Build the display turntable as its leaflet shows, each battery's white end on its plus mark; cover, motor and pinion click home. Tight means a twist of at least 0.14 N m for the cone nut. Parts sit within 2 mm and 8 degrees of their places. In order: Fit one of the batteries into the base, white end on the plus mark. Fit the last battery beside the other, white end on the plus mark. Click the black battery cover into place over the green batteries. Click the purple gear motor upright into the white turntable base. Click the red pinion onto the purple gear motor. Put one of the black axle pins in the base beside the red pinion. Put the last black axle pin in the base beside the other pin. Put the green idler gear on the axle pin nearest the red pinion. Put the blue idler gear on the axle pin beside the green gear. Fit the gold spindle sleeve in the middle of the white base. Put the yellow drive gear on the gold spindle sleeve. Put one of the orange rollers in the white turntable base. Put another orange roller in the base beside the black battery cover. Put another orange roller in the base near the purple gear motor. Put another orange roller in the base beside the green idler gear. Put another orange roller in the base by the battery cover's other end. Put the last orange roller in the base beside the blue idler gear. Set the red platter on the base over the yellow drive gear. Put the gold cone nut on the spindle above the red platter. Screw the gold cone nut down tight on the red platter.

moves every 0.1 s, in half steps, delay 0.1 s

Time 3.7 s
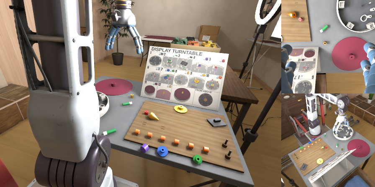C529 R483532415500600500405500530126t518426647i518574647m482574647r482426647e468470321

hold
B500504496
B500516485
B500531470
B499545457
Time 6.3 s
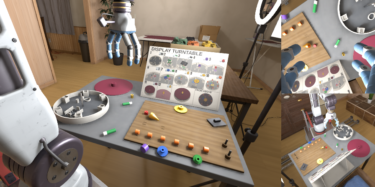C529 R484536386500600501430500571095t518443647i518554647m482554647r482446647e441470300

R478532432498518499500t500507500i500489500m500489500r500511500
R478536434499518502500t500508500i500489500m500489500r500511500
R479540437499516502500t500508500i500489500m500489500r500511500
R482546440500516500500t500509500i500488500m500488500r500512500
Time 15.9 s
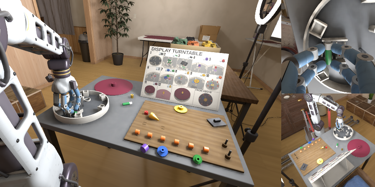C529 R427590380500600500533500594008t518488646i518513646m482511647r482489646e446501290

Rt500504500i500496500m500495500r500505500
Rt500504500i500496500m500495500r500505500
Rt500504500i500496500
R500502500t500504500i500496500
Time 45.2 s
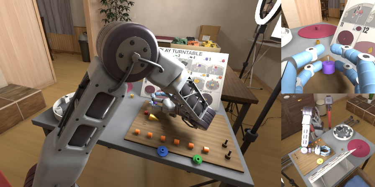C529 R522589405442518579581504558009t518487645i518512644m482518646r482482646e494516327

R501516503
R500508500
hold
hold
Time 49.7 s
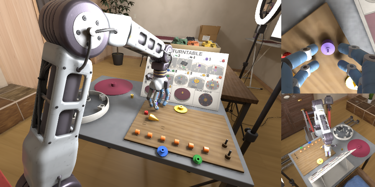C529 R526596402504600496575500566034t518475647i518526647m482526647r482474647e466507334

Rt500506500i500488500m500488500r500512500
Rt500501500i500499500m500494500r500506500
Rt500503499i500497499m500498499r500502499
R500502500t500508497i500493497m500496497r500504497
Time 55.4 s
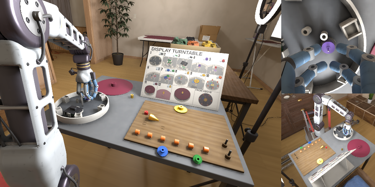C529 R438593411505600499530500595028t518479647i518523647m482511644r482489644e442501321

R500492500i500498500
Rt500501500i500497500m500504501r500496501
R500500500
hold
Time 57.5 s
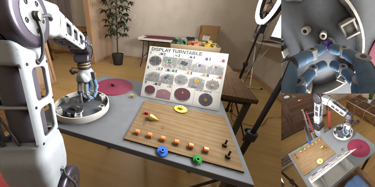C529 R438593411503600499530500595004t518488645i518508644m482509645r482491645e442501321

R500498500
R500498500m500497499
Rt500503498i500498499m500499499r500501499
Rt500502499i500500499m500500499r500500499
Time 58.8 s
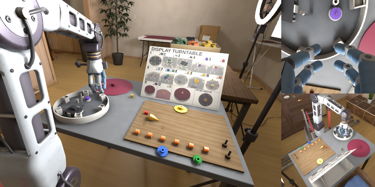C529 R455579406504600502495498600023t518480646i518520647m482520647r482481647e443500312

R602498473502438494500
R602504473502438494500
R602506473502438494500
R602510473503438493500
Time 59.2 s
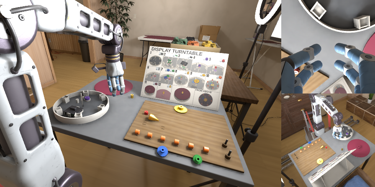C529 R477579401504600507452496588024t518480646i518520647m482520647r482480647e444500308

R602516473503438493500
R601520475503440493500
R596530477502444490500
R583536478502450490500
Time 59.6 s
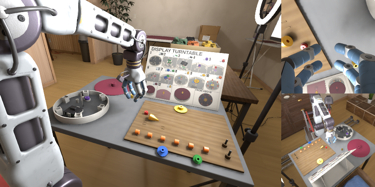C529 R499582395504599512419497558024t518480646i518520647m482520647r482480647e446500310

R556538484500466494500
R531534493500482496500
R512520498501492498500
hold
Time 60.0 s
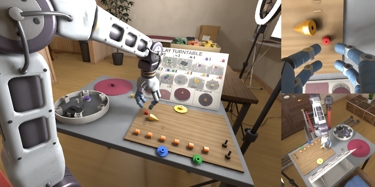C529 R512589392505599514406500535024t518480646i518520647m482520647r482480647e450501313

hold
hold
R498512499
R498524499
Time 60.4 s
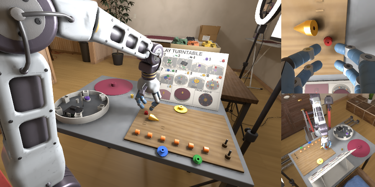C529 R513590392505599514406500534024t518480646i518520647m482520647r482480647e450501313

R500526500
R500522500
R500514500
hold
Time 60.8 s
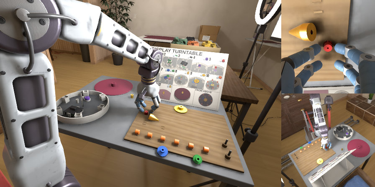C529 R512595391505599514406500534024t518480646i518520647m482520647r482480647e451501314

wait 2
Rt500503500i500495500m500496500r500504500
Rt500505500i500494500m500494500r500506500
Ri500494500
Rt500505500i500494499m500494499r500506499
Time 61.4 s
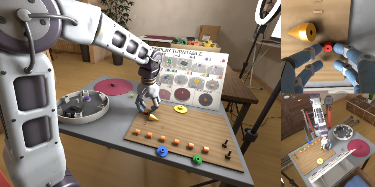C529 R513595391505599514406500534021t518481646i518518647m482518647r482482647e451501315

Rt500505500i500494499m500494499r500506499
Rt501500500i500499500m500494500r500506500
hold
Rt500499499i500499499m500496500r500504500
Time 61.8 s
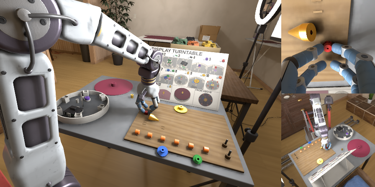C529 R513595391505599514406500534012t518486647i518514647m482511646r482489646e451501315

Rt500502500i500497499
Rt500506498i500493497m500495497r500505497
Rt500507498i500491497m500494497r500506497
hold
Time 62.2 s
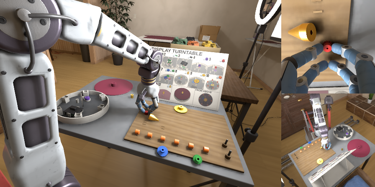C529 R513595391505599514406500534012t519485647i518514647m482507646r482493646e451501315

R496490500
R488470504500502500500
R466454510500506500500
R433448520498512499500
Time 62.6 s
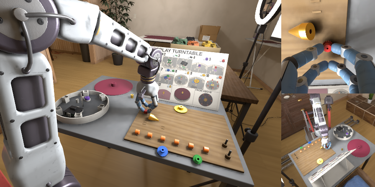C529 R511593392505599514406500534011t519486647i518513647m482506646r482494646e450501314

R408450529498516499500
R393462533499518502500
R388474536499518502500
R385482537499518502500
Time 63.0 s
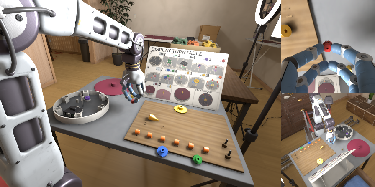C529 R494583397507599513410501544011t519486647i518513647m482506646r482494646e444500308

R383488536502520501500
R383494536502520501500
R383498536501520503500
R384504539499520502500
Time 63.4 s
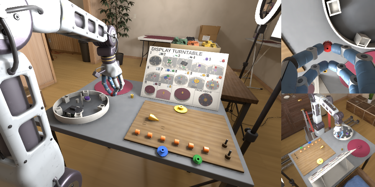C529 R472580404509599512417501555011t519486647i518513647m482506646r482494646e443500306

R387510537499518502500
R392520535501518503500
R413526527501514503500
R445530518501508503500
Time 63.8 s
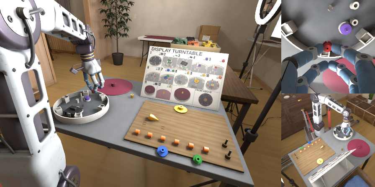C529 R445582413511599510426501568011t519486647i518513647m482506646r482494646e442500313

R472526510502504501500
R490514502500502500500
hold
hold
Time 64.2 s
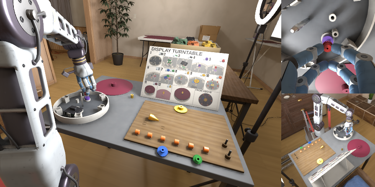C529 R437587415511599510429501571011t519486647i518513647m482506646r482494646e441501317

hold
R500502500
R499506502
R501510503
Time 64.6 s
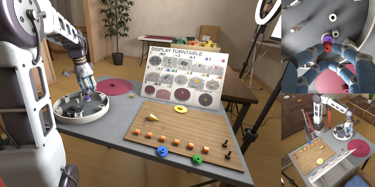C529 R437587415511599510429501571011t519486647i518513647m482506646r482494646e441501317

R501512503
R500512500
R500512500
R500510500
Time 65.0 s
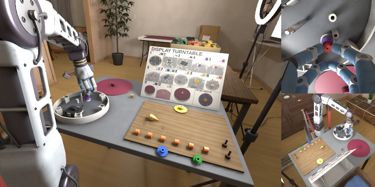C529 R437589415511599510429501571011t519486647i518513647m482506646r482494646e441501318

hold
hold
Rt500509497i500488496m500491496r500509496
Rt500519491i500473487m500477487r500523487
R500510500t500530483i500459473m500463473r500537473
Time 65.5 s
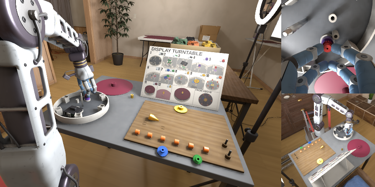C529 R437590415511599510429501571010t519486647i518513647m482506646r482494646e441501319

R502520501t500534478i500455466m500459466r500541466
R502526501
R502530501
R502528501t499532480m500460467r500540467
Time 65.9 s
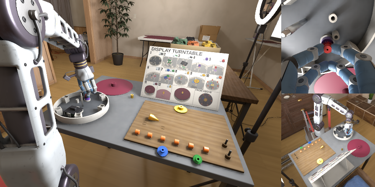C529 R437591415511599510429501571007t519488645i518511645m482505645r482496645e441501319

R501522503
R500508500
R500494500
R500494500
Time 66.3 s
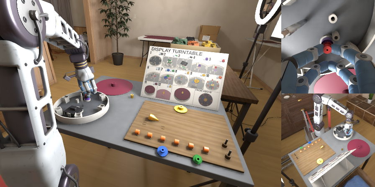C529 R437591415510599509429501571007t518488645i518511645m482505645r482496645e441501319

R500496500
hold
hold
R500496500t500518492i500474487m500477487r500523487
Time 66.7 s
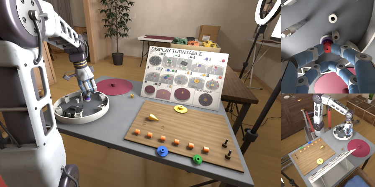C529 R437591415511599510429501571007t518488645i518511645m482505645r482496645e441501319

R500494500t500499500i500499500m500499500r500501500
Ri500501500m500501500r500499500
hold
Rt500500499i500500499m500500499r500500499
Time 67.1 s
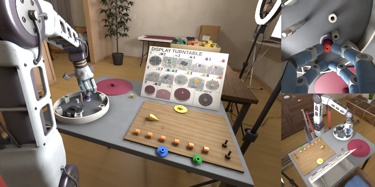C529 R437590415511599510429501571012t518485646i518513646m482506646r482494646e441501319

R502496501m500500499r500500499
R508480497t500496500i500503500m500504500r500496500
R519464491500498500500t500493501i500505500m500509501r500491501
R549460475500494500500t500495501i500506500m500510501r500490501
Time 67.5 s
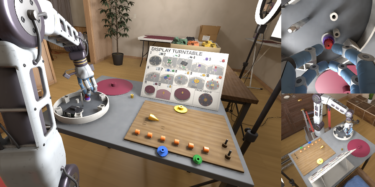C529 R437588415511599510429501571014t518484646i518514646m482508645r482492645e441501318

R583468461500492500500i500503500m500508501r500492501
R605476451500490500500t500501500
R608484448498488499500t500502500m500503500r500497500
R610488448498488499500r500498500
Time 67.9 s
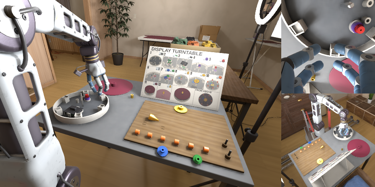C529 R456581407510599511425500566023t518480646i518519646m482518646r482482646e443500308

R610490448498488499500m500501500
R613492447498490499500
R613494447498490499500
R613496447501488498500
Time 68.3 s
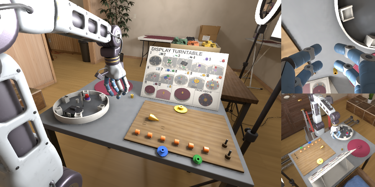C529 R480579395508599511419500559022t518481646i518519646m482519646r482481646e441500301

R610496448501488498500
R610498448499488497500
R612500449498488499500
R614500450498488499500
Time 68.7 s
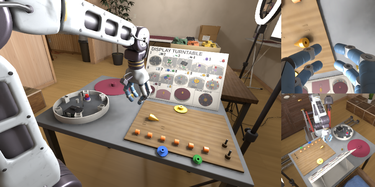C529 R503578384507599512414500552022t518481646i518519646m482519646r482481646e440500302

R614500450499490497500
R612502449499490497500
R612504449498488499500
R614504450498488499500
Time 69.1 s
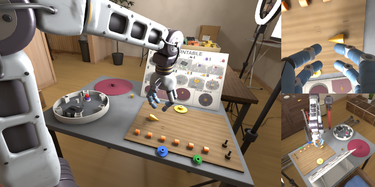C529 R527578373506599513410500544022t518481646i518519646m482519646r482481646e447500308

R612504449501488498500
R612506449501488498500
R612508449499490497500
R612512449498490499500
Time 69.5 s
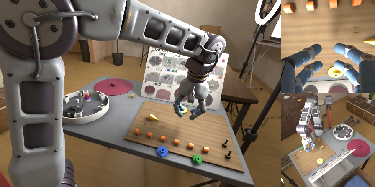C529 R552579362505599514407499536022t518481646i518519646m482519646r482481646e461502314

R610512448500488500500
R604518452501490498500
R594520457501492498500
R569524470499494497500
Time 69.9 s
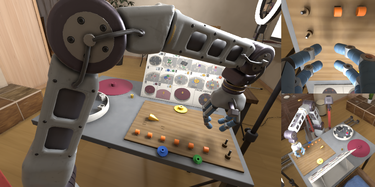C529 R574582351504599514404499529022t518481646i518519646m482519646r482481646e479507316

R543524481499496497500
R516514492
R505504498500500500500
hold
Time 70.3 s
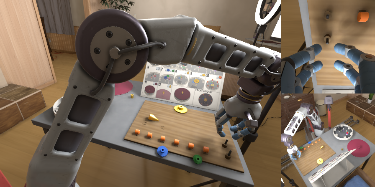C529 R582586347504599514403500526022t518481646i518519646m482519646r482481646e488511316

hold
R500512500t500501500m500499500r500501500
R502524501
R502530501t500509497i500487496m500487496r500513496
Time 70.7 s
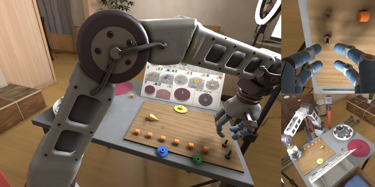C529 R583587347504599514403500526021t518481646i518519646m482519646r482481646e488511316

R500524500500498500500t500501500i500500501m500500501r500501500
R500514500t500501500i500498500m500498500r500502500
Rt500511496i500485494m500485494r500515494
Rt500499501i500501501m500501501r500498501
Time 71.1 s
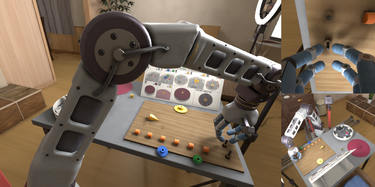C529 R583592347504599514403500525014t518485646i518515646m482515646r482486645e490511317

Rr500496502
Rt500493503i500509504
Rt500497501i500504501
hold
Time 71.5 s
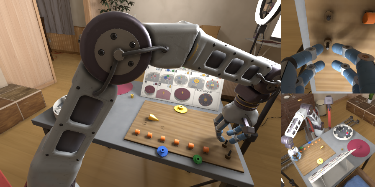C529 R583592347504599514403500525016t518484647i518516647m482515647r482485646e489511317

Rm500501500
Rt500502500i500498500m500499500r500501500
Rt500505500i500495500m500495500r500505500
Rt500506500
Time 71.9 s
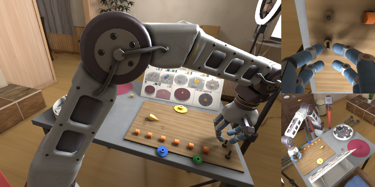C529 R583592347504599514403500525016t518484647i518516647m482516647r482484647e489511317

Rt500506500i500495500m500494500r500505500
Rt500506500i500495500m500494500r500505500
Rt500505500i500495500m500494500r500505500
Rt500501500i500499500m500495500r500505500
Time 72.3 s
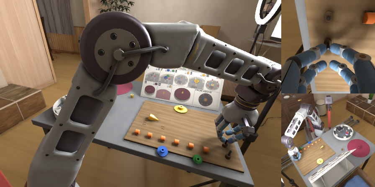C529 R583592347504599514403500525003t518491647i518511647m482508647r482490647e489511317

Rt500503499i500496499m500498499r500502499
Rt500505497i500493496m500495497r500505497
Ri500493497
Rt500506498i500492497m500494498r500505498
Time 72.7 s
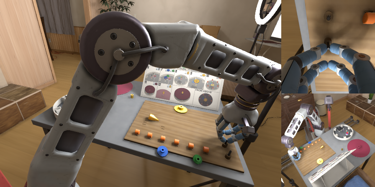C529 R583592347504599514403500525002t518492647i518510647m482506646r482493646e489511317

Rm500495498
hold
hold
R497482501
